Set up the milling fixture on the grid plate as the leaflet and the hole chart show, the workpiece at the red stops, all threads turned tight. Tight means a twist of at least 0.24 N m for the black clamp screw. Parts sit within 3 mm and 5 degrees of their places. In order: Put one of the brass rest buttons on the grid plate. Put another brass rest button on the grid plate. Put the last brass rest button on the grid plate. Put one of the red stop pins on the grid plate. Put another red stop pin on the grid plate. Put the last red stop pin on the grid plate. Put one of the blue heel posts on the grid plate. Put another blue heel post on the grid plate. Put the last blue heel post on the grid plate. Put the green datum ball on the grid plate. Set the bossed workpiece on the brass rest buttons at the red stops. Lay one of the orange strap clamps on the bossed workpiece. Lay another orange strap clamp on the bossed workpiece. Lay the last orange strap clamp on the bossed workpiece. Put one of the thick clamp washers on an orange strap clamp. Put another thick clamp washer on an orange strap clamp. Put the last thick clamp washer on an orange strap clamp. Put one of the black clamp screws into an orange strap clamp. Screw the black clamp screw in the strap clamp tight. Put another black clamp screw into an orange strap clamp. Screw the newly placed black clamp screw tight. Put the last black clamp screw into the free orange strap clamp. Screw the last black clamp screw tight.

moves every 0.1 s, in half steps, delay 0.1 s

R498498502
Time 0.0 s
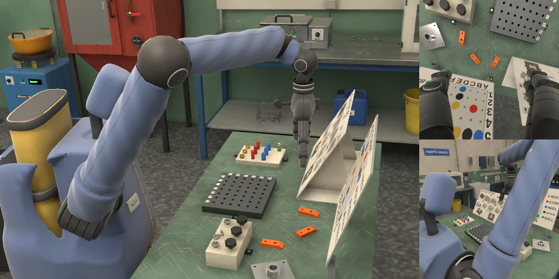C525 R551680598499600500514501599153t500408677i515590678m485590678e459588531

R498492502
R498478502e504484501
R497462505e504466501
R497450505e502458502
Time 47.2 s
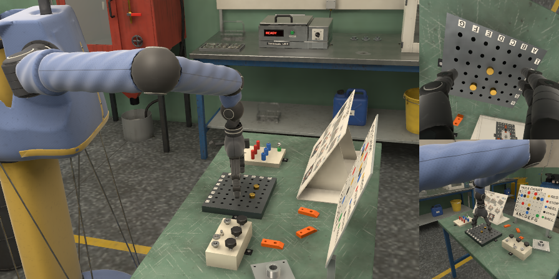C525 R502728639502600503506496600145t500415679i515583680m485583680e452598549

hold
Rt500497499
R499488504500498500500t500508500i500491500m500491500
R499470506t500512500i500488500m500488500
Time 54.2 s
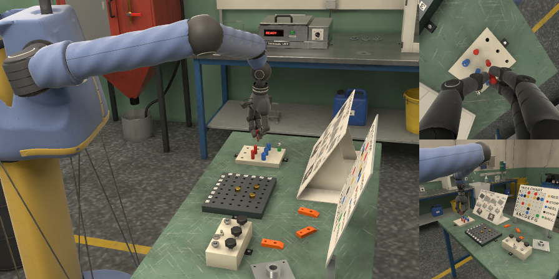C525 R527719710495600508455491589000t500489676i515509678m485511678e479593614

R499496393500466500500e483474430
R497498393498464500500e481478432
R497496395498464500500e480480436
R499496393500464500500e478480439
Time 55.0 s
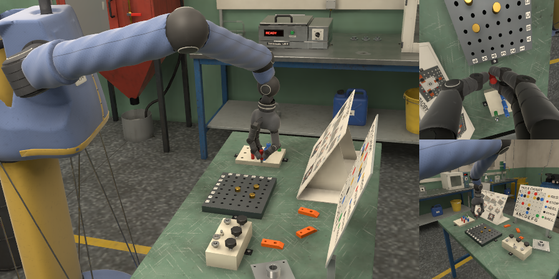C525 R527718665491599506417490555000t500489676i515509678m485511678e470583588

R498500397498470500500
R497514407498474500500e481522442
R498530425500478500500e488538451
R499540456498486500500e498536476
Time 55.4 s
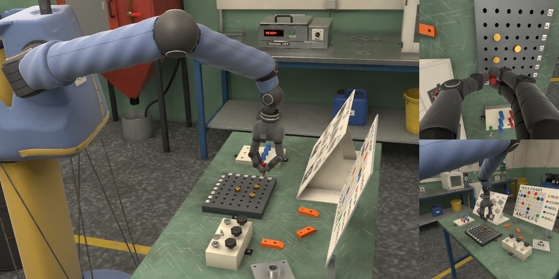C525 R527721643490599504407490536000t500489676i515509678m485511678e464582575

R500534488498494498500e508528501
R499518504
Rt500502499i500498499m500498499
R496498503500500500500
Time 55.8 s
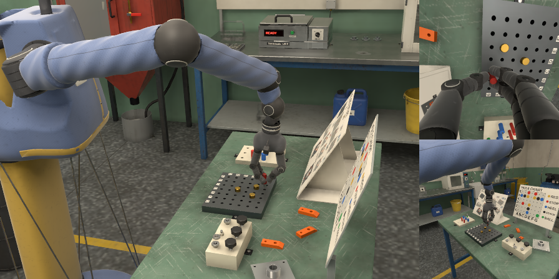C525 R527727640491600503406490532000t500489676i515509678m485511678e464587572

hold
R498498500t500503499
hold
hold
hold
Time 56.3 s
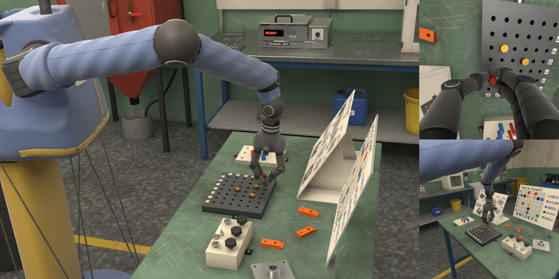C525 R527727639491600503406490532000t500489676i515509678m485511678e464587572

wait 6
R496498503
R496502503
R498506502
R498508500500500502500
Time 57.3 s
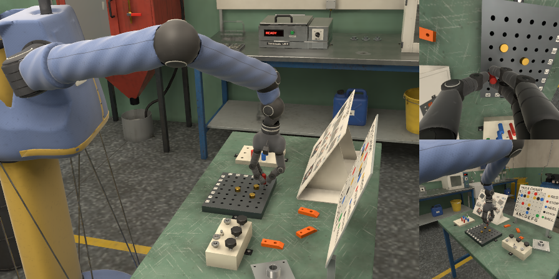C525 R527728639491600503406490532000t500489676i515509678m485511678e464588572

R498508500
R498506502
R498506502
R498506502500500500500
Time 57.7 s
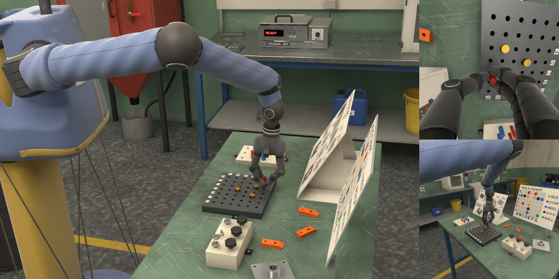C525 R527730639489599503406489532000t500489676i515509678m485511678e465589572

R498506502500500502500
R500506502
R500508502
R498508502
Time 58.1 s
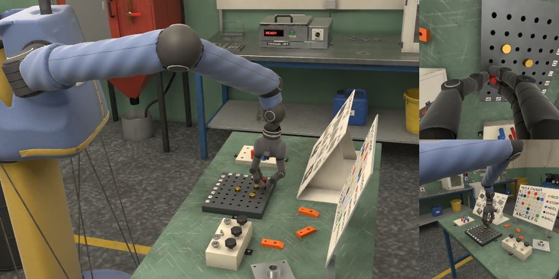C525 R527732639489599504406488531000t500489676i515509678m485511678e465591572

R496504503
hold
hold
R498498500
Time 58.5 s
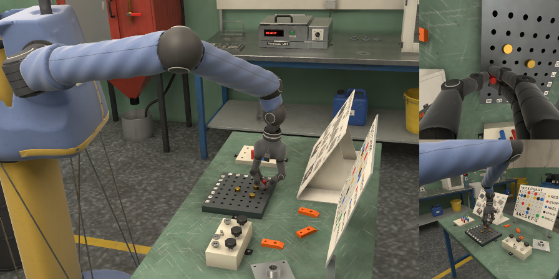C525 R527734639489599504406488532000t500489676i515509678m485511678e465592572

hold
hold
hold
R498498502t500500499i500501500m500500499
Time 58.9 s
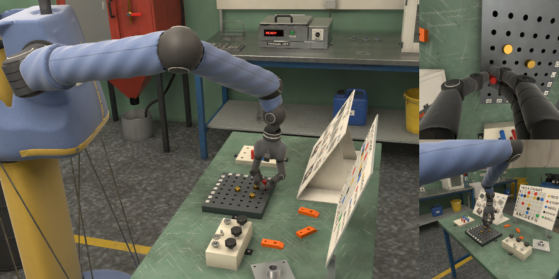C525 R527734639489599504406488532000t500489676i515509678m485511678e465592572

Rt500495500i500506500m500504500
Rt500492500i500509500m500507500
Rt500492501
Ri500506500m500506500
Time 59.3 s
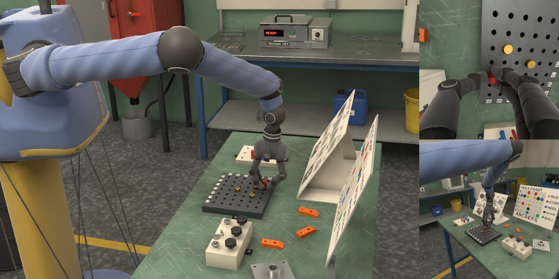C525 R527734639489599504406488532010t500483676i515515678m485515678e465592572

R498494502t500498500i500502500m500502500
R498486502
R498474502
R497462505500496500500
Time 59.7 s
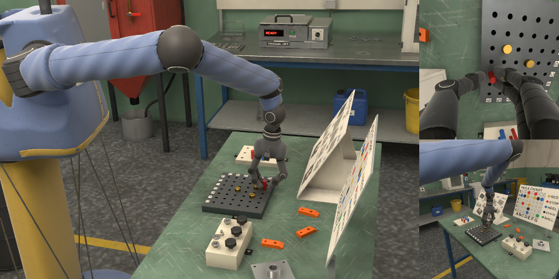C525 R527732639489599504406488532016t500480676i515518678m485519678e465591572

R498454511500492500500t500499500i500501500m500501500e498472511
R498450535500482500500e504466528
R494450564500472500500t500499500e514466550
R490468591500464500500e523474567
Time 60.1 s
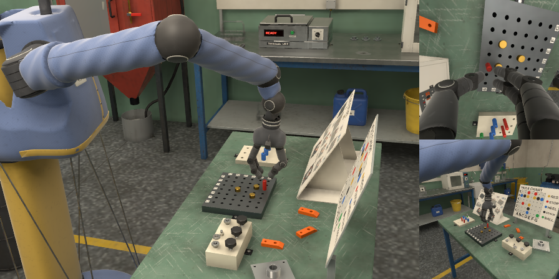C525 R527723644489599503403488522017t500480676i515519678m485519678e465585574

R491488605500458500500
R491496609500456498500
R489496609500456498500
R487496607502454498500e524488595
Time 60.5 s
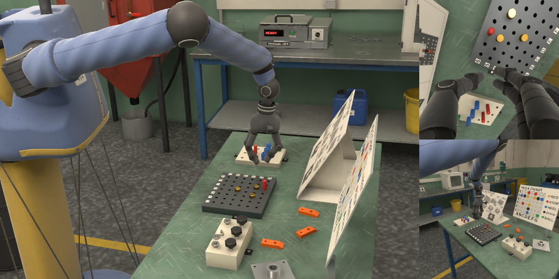C525 R525720666489599499401489491018t500479676i515519678m485519678e470580591

R487496609502454500500e520488598
R489496609502456500500
R489500607502460498500
R490504599502464498500
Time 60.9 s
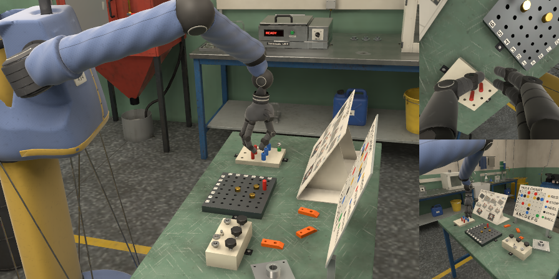C525 R523720689490599497410489458018t500479676i515519678m485519678e475577613

R490512587500470498500
R493522556500482500500
R496526525502492500500
R499516506
